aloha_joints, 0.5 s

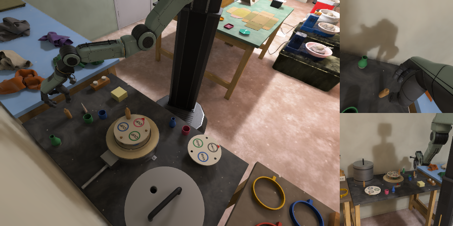R joints 41 39 55 -6 -58 10, 645 -498 130, 0 1 -100, 64 -77 -1, 42, tips 19 25 149, 31 87 150, 8 87 150, -13 48 80. Torso joints 668. Base. Camera 1050 161 816, -61 -14 -78, -32 95 8
[0.724, 0.687, 0.957, -0.106, -1.011, 0.183, 0.37, 0.019, 0.025, 0.149, 0.031, 0.087, 0.150, 0.008, 0.087, 0.150, -0.013, 0.048, 0.080, 0.668, 0.000, 0.000, 0.000]

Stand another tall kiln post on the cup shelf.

[0.727, 0.688, 0.907, -0.107, -0.959, 0.184, 0.37, 0.019, 0.025, 0.149, 0.031, 0.087, 0.150, 0.008, 0.087, 0.150, -0.013, 0.048, 0.080, 0.668, 0.000, 0.000, 0.001]
